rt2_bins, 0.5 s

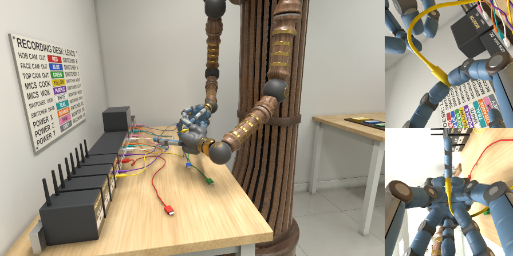R 428 -13 177, 85 50 -16, -46 56 -69, 29, tips 0 -24 179, 25 0 179, 0 25 179, -25 0 179. L 503 23 166, 1 -100 7, -14 -7 -99, 5, tips 0 12 162, 129 0 171, 0 -13 162, -115 0 177. Base. Camera 990 892 436, -52 -81 -25, -84 55 -3

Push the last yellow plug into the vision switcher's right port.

0 134 137 126 128 128 128 216 128 128 128 128 128 128 128 127 127 128 128 128 128 128 128 128 128 128 255 128 128 128 128 128 128 128 128 128 128 128 128 128 128 128
